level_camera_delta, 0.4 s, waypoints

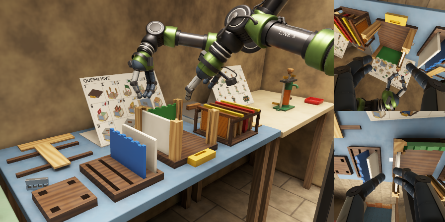R -79 218 915, 4 99 -17, 66 10 75, 17, tips 0 -18 145, 12 16 147, -12 16 147. L 106 164 779, -16 74 65, -72 36 -59, 74, tips 0 46 145, 12 -45 147, -12 -45 147. Base. Camera 455, 1 29 96, 100 -3 0

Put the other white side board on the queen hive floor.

R497562369525512498502t500499500i500501500m500501500 L500500499500500499501t500500500i500500500m500500500
